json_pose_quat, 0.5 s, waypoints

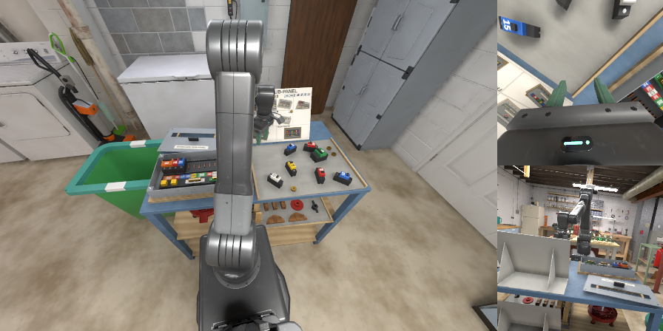R 545 -201 141, 0 1 -100, -69 72 1, 53. Camera -90 -15 667, 66 -12 -74, -18 -98 0
{"arm": {"position": [0.545, -0.201, 0.141], "rotation": [0.000, 0.375, -0.927, -0.005], "gripper": 0.053}}

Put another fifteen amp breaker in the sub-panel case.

{"arm": {"position": [0.555, -0.369, 0.125], "rotation": [0.000, 0.225, -0.974, -0.002]}}
